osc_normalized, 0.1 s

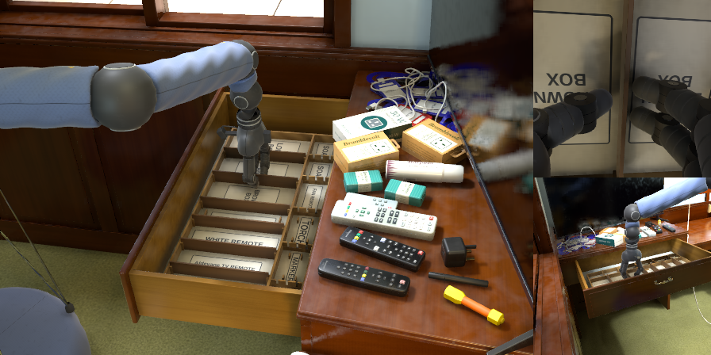R 855 -3 722, 2 8 -100, 33 94 9, 16, tips 0 -20 176, 15 18 178, -15 19 178. Base. Camera 808 -1457 1823, 4 79 -61, 99 -10 -7

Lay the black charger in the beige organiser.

[-0.001, 0.000, 0.029, 0.000, 0.000, 0.000, 0.78, 0.000, 0.000, 0.000, 0.000, 0.000, 0.000, 0.000, 0.000, 0.000, 0.000, 0.000, 0.000]
